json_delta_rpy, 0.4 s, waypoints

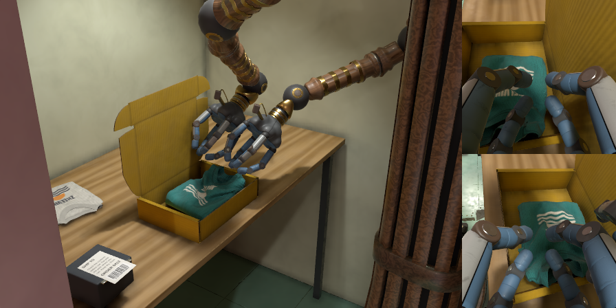R 506 47 133, 15 81 -57, 77 -45 -45, 32, tips 0 -26 179, 26 0 179, 0 26 179, -26 0 179. L 624 74 148, 3 81 -58, 63 43 64, 32, tips 0 26 179, 26 0 178, 0 -26 178, -26 0 179. Base. Camera -461 1039 829, 64 -64 -43, -71 -70 -1

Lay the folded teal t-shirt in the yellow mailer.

{"right": {"position": {"x": -7.8, "y": -12.2, "z": 20.8}, "rotation": {"roll": -11.5, "pitch": -0.2, "yaw": 1.0}, "index": {"index_x": -0.1, "index_y": 0.0, "index_z": 0.0}, "middle": {"middle_x": 0.0, "middle_y": -0.3, "middle_z": -0.1}, "ring": {"ring_x": -0.5, "ring_y": 0.0, "ring_z": 0.1}}, "left": {"position": {"x": -12.0, "y": 31.5, "z": 38.8}, "rotation": {"roll": -11.2, "pitch": -1.2, "yaw": 0.4}, "grip": 0.17, "thumb": {"thumb_x": 0.0, "thumb_y": -0.2, "thumb_z": -0.1}, "index": {"index_x": 0.1, "index_y": 0.0, "index_z": 0.0}, "middle": {"middle_x": 0.0, "middle_y": -0.1, "middle_z": 0.0}, "ring": {"ring_x": -0.4, "ring_y": 0.0, "ring_z": 0.0}}}
